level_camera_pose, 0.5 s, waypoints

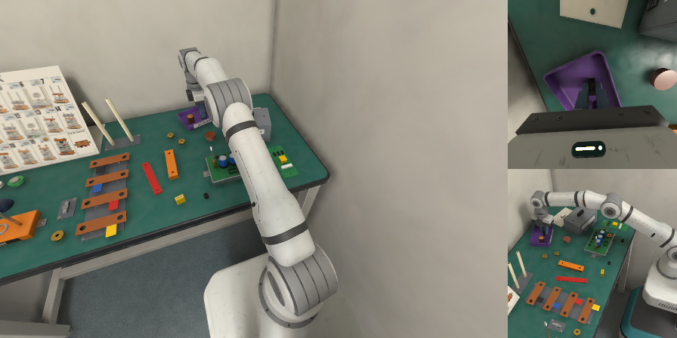R -221 525 753, 0 100 1, 34 0 -94, 12. Camera 555, 0 77 64, 100 0 0
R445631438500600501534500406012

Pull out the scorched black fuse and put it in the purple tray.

R445632438500600501534501406027
